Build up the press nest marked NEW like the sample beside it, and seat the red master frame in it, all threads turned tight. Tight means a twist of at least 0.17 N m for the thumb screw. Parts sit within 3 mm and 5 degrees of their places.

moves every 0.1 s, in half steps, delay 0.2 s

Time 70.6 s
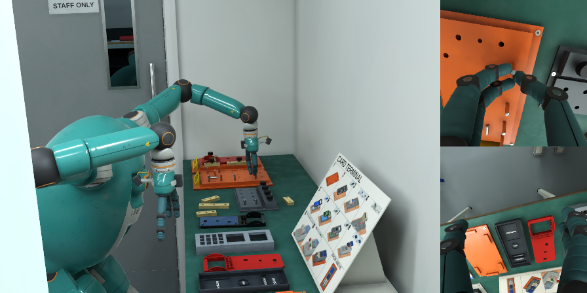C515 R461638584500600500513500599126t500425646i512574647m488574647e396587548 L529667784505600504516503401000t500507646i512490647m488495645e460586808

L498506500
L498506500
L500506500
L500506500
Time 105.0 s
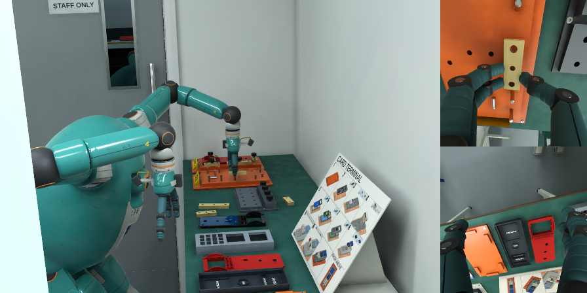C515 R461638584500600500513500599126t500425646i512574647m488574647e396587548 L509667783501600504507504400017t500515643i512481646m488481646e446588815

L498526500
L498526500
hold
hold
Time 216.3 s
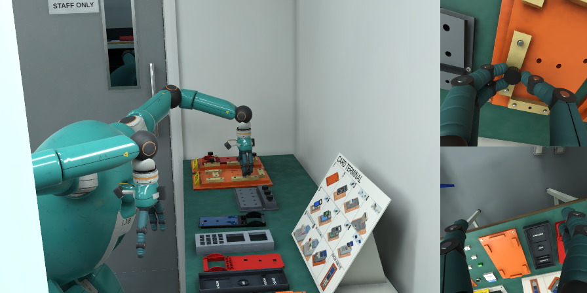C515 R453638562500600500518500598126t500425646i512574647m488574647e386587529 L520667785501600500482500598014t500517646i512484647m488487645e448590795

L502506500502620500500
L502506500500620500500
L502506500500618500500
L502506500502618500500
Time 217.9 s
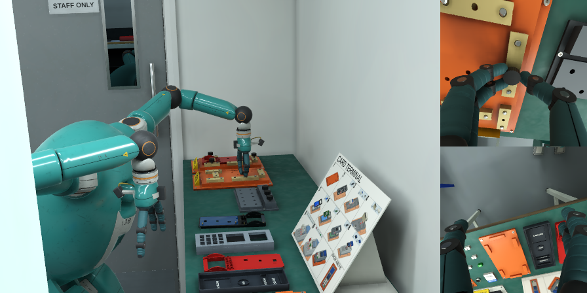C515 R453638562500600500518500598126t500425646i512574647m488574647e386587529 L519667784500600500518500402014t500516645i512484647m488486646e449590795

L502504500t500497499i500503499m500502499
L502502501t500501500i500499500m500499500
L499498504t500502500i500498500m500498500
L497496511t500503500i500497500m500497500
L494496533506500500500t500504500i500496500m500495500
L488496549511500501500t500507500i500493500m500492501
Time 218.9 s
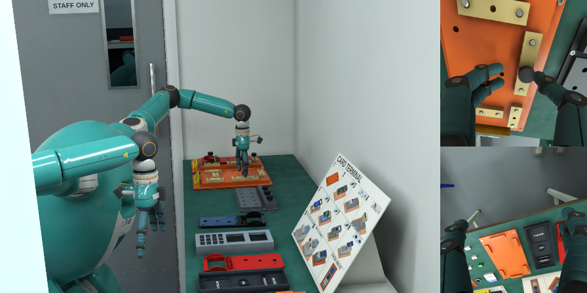C515 R453638561500600501518499598126t500425646i512574647m488574647e386587529 L517666789499600504517504401044t500538647i512476647m488478646e446590796

L494502510t500494499
L516502504t500499501
L533504494
L542504487
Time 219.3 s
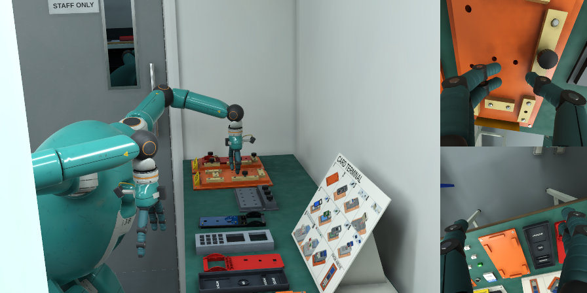C515 R453638562500600500518500598126t500425646i512574647m488574647e386587529 L512667793499600505517505402032t500524644i512475647m488475646e442589797

L550502487t500504501
L558500485t500510502
L548502479t500516504
L529502478t500518505
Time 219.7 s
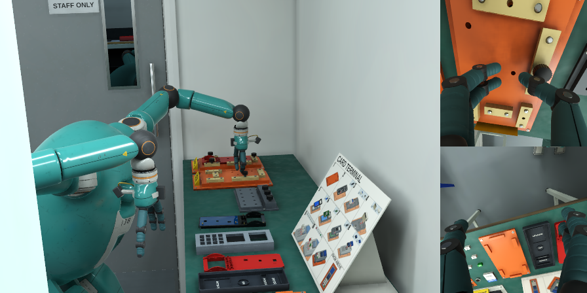C515 R452638562501600500518500598126t500425646i512574647m488574647e386587529 L517667793498600506517506402022t500514642i512475647m488475646e447590795

L503498487t500510502
L483496496t500499500
L467498506
L458500513t500496499
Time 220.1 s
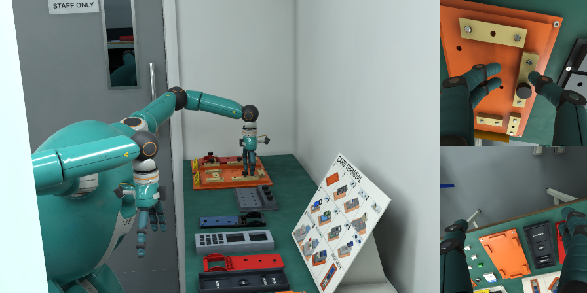C515 R453638562500600500518500598126t500425646i512574647m488574647e386587529 L524666789499600505517505402039t500531646i512475647m488475646e452591793

L450502515t500494499
L442502517t500489498
L452502521t500483497
L472502521t500482497
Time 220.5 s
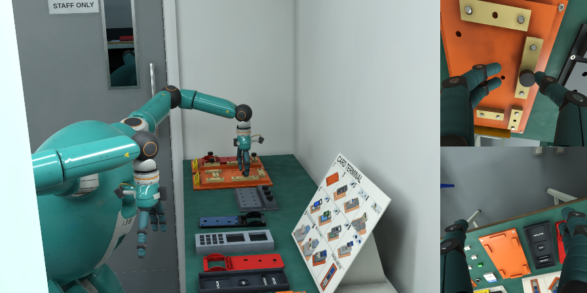C515 R453638561500600501518499598126t500425646i512574647m488574647e386587529 L518666789500600505517504402047t500539647i512475647m488475646e446590795

L496504509t500495499
L515504502t500502501
L533504494
L543504489
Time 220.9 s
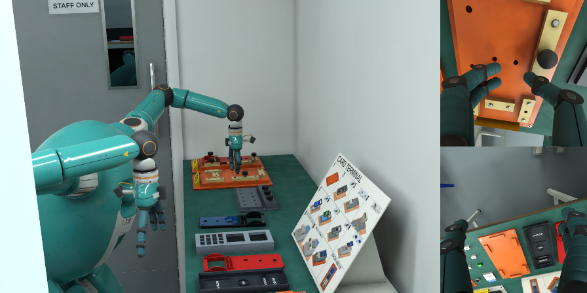C515 R453638562500600500518500598126t500425646i512574647m488574647e386587529 L511666793499600505518505402030t500522644i512475647m488475646e440589797

L550502487t500504501
L556500486t500510502
L548500479t500516504
L529500478t500518505
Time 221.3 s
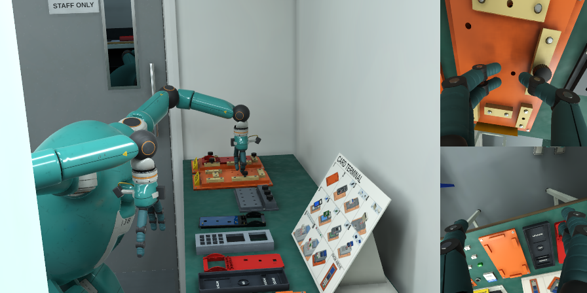C515 R452638562501600500518500598126t500425646i512574647m488574647e386587529 L517667793498600506517506402022t500514642i512475647m488475646e447590795

L505498486t500512503
L485498498t500501500
L467500506t500496499
L458500513t500495499
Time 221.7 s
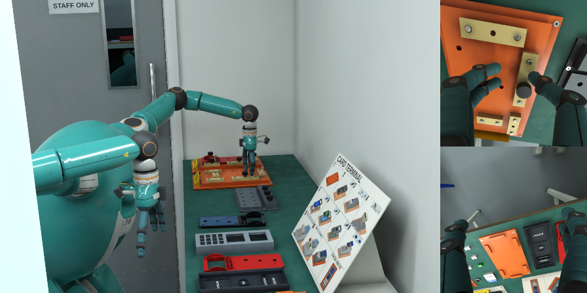C515 R453638562500600500518500598126t500425646i512574647m488574647e386587529 L524666789499600505517505402040t500531647i512475647m488475646e452591793

L450500513t500494499
L442500515t500488498
L452502521t500483497
L471502522t500482497
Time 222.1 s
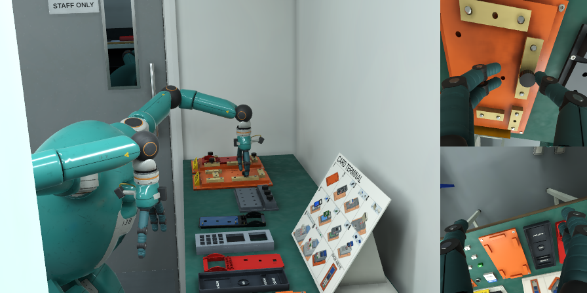C515 R453638561500600501518499598126t500425646i512574647m488574647e386587529 L518666789500600505517505402047t500539647i512475647m488475646e446590795

L487502507t500495499
Lt500502501
hold
hold
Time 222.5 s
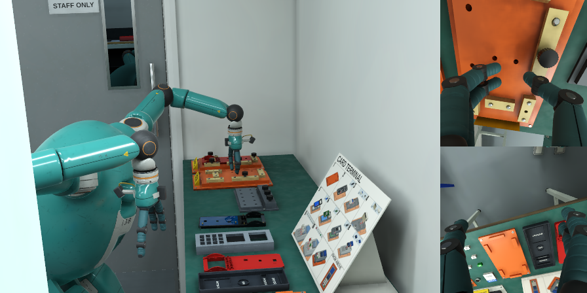C515 R453638562500600500518500598126t500425646i512574647m488574647e386587529 L510666793499600505518505402030t500522644i512475647m488475646e440589797

L511502501
L520504499t500501500
L533504492
L542504487
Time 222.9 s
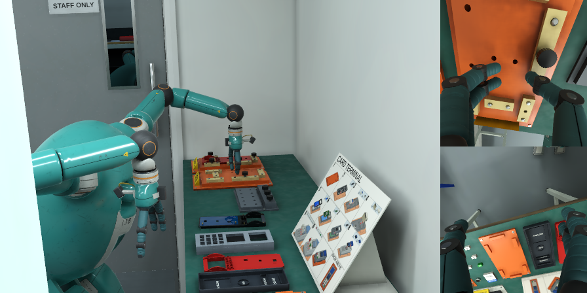C515 R453638562500600500518500598126t500425646i512574647m488574647e386587529 L511666793499600505517505402033t500525646i512475647m488475646e441589797

L553502489
L561500487t500509502
L552500478t500516504
L531500478t500519505
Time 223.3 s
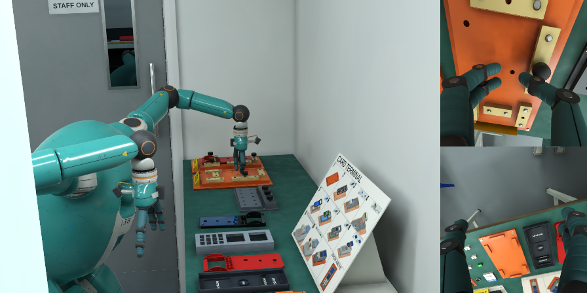C515 R452638562501600500518500598126t500425646i512574647m488574647e386587529 L517667793498600506517506402022t500514642i512475647m488475646e447590795

L503498487
L483498498t500501500
L467500508t500496499
L458500513
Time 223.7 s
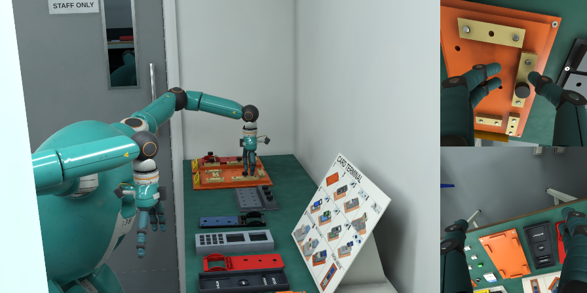C515 R453638561500600500518500598126t500425646i512574647m488574647e386587529 L525666789499600505517505402039t500530646i512475647m488475646e453592793

L450500513t500494499
L444502514t500489499
L454502520t500484498
L474502519t500484497
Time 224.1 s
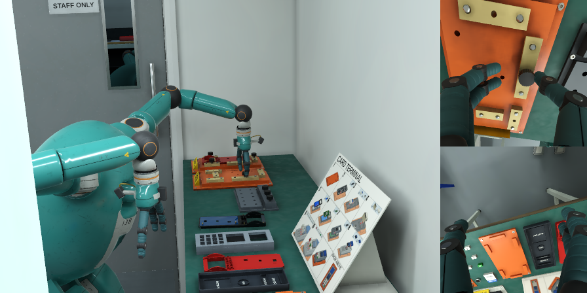C515 R453638561500600501518499598126t500425646i512574647m488574647e386587529 L516666789499600505517505402046t500538647i512475647m488475646e444589796

L498502509500500500500t500496499
L516502504t500502500
L532504494t500504501
L542504487
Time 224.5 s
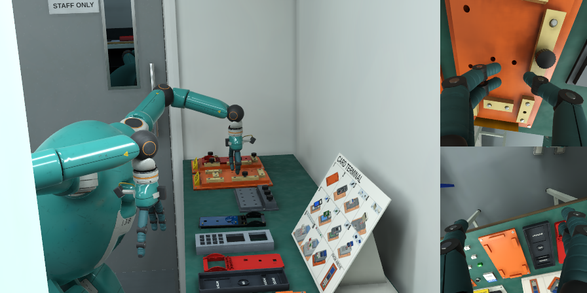C515 R453638562500600500518500598126t500425646i512574647m488574647e386587529 L511667793499600505518505402030t500522644i512475647m488475646e440589797

L550502487t500504501
L558500485t500510503
L550500479t500516505
L531500478t500519505
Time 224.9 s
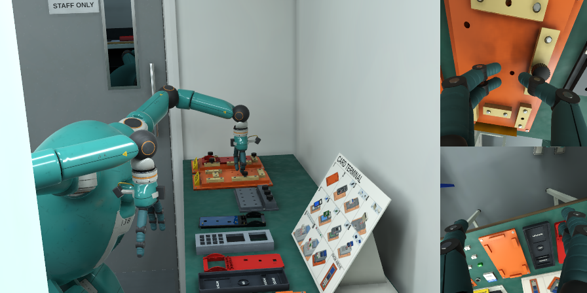C515 R452638562501600500518500598126t500425646i512574647m488574647e386587529 L517667793499600506518506402022t500514642i512475647m488475646e447590795

L503498487
L483498498t500501500
L467500508t500496499
L463500507498500500500
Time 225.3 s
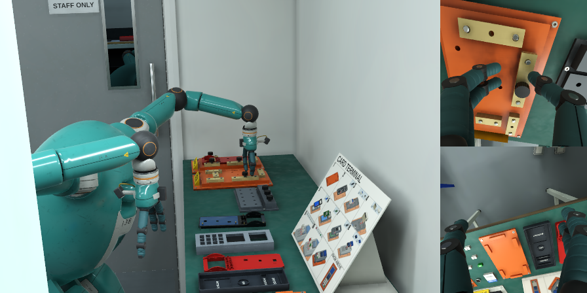C515 R453638561500600500518500598126t500425646i512574647m488574647e386587529 L525666789499600506517506402039t500531646i512475647m488475646e453592793

L474502486494500501500t500494499
L488504468492492500500t500490498
L499502473493452498500t500490498
L503502487496408499500t500495499
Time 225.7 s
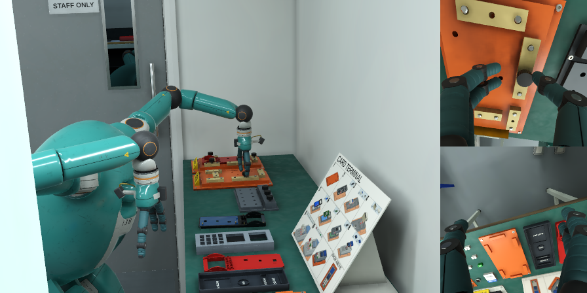C515 R453638561500600500518499598126t500425646i512574647m488574647e386587529 L519667787500600503518503402039t500531646i512475647m488475646e447590795

L501502496498386500500t500500501
L500500500498380500500t500502501
L500498502500380500500
L500500502500380500500t500501500
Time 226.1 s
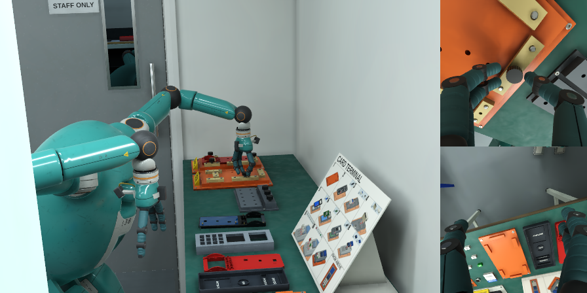C515 R453638562500600500518500598126t500425646i512574647m488574647e386587529 L519667784500600500568500427032t500524645i512475647m488475646e448591795

L500500500500380500500
L500500500500380500500
L500500500500380500500
L500500500500380500500t500497500i500503500m500503500
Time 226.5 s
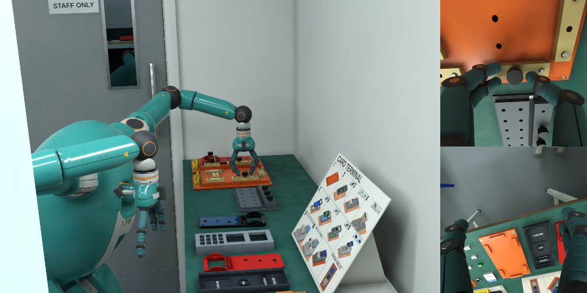C515 R453638562500600500518500598126t500425646i512574647m488574647e386587529 L519667784500600500600500507034t500526646i512475647m488475646e448591795

L500500500498380500500t500496499i500503499m500502500
L500500500498380500500t500498500i500503500m500503500
L500500500500382500500t500496499i500503499
L500502500500388500500t500501500i500499500m500499500
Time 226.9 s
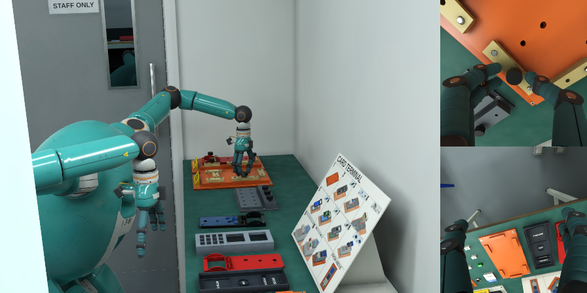C515 R453638562500600500518500598126t500425646i512574647m488574647e386587529 L519667784500600500557500582030t500524646i512476647m488476646e448591795

L500502500500430500500t500501500i500501500m500501500
L500500500500474500500t500501500
Lm500501500
hold
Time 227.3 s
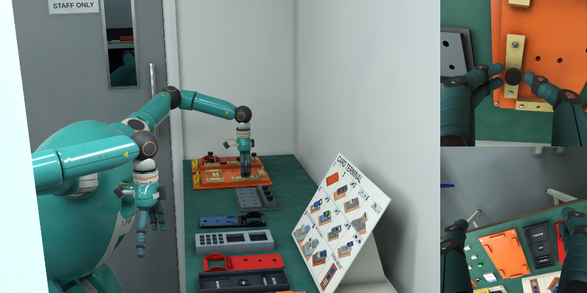C515 R453638562500600500518500598126t500425646i512574647m488574647e386587529 L519667784500600500487500599028t500523645i512478646m488477646e448591795

Lt500497500i500503500m500504500
Lt500496500i500504500
Li500504500m500504500
Lt500496500i500504500m500504500
Lt500496500i500504500m500504500
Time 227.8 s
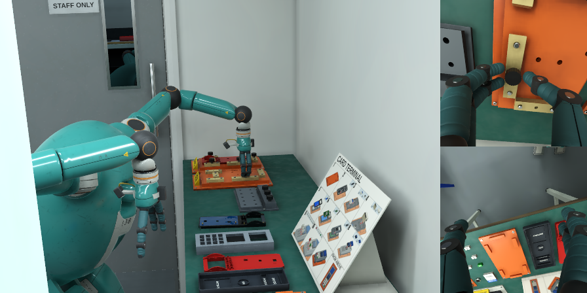C515 R453638562500600500518500598126t500425646i512574647m488574647e386587529 L519667784500600500485500599022t500520645i512481646m488481646e448591795

Lt500501500i500504500m500504500
Li500504500m500499500
Li500504500m500499500
Li500505500
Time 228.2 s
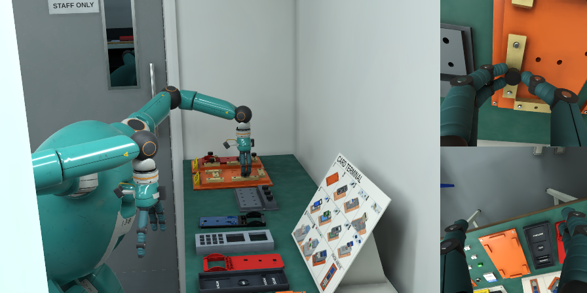C515 R453638562500600500518500598126t500425646i512574647m488574647e386587529 L519667784500600500485500599019t500520645i512486647m488483647e448591795

Lt500495499i500503499m500505499
Lt500488496i500508497m500510497
Lt500487495i500509496m500511496
L500500500500508500500t500485494i500511495m500512496
L500500500500546500500t500484493i500513494m500514495
L502500500500586500500t500482492i500514494m500515494
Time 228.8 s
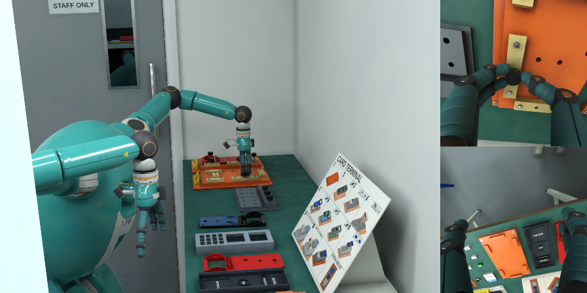C515 R453638562500600500518500598126t500425646i512574647m488574647e386587529 L519667784500600500485500599015t500518645i512488646m488485646e448591795

L502500500500606500500m500515494
L502500500500610500500
L500500498500610500500t500479491i500515494m500517493
L500500498500608500500t500476489i500517493m500519492
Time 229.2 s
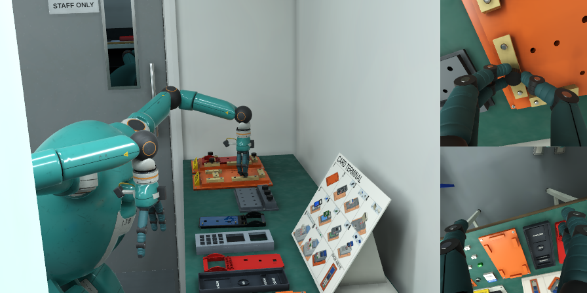C515 R453638562500600500518500598126t500425646i512574647m488574647e386587529 L519667785500600500537500593013t500518645i512489646m488485646e448591795

L500500498500592500500t500474487i500518492m500521491
L499500496500576500500i500518491
L499500496500568500500
L499500496500566500500
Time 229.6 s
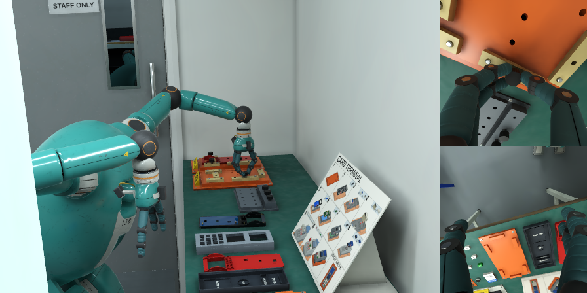C515 R453638562500600500518500598126t500425646i512574647m488574647e386587529 L519667785500600500593500536012t500517645i512490646m488486646e448591795

L497500497500566500500
L497500497500566500500
L497500497500566500500
L497500497500566500500
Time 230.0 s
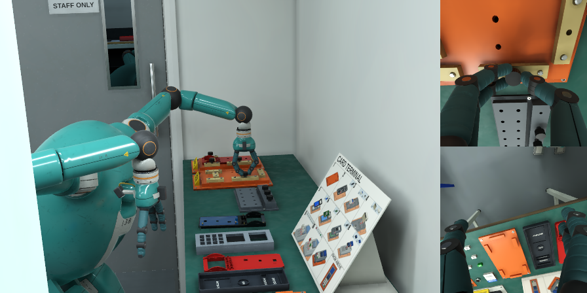C515 R453638562500600500518500598126t500425646i512574647m488574647e386587529 L520667785500600500600500493012t500518645i512490646m488486646e448591795

L497498497500566500500
L495498497500566500500
L495500497500566500500
L495500497500566502500
